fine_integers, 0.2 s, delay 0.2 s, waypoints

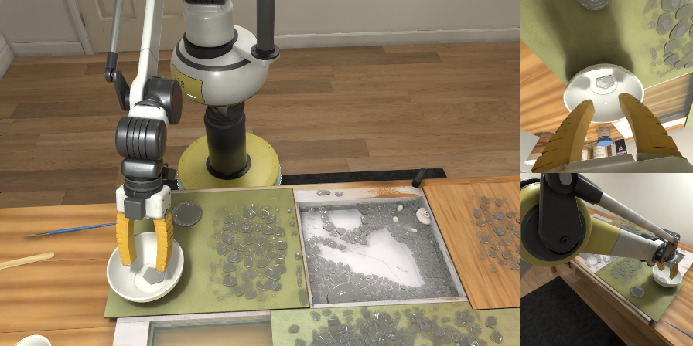R 675 489 93, 37 22 -90, -51 86 0, 49. Camera 826 926 817, -49 -44 -75, -67 75 0
67512,48940,9318,-7101,26128,1604,4896

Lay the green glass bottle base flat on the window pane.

59552,45841,12318,-8857,27302,998,8214
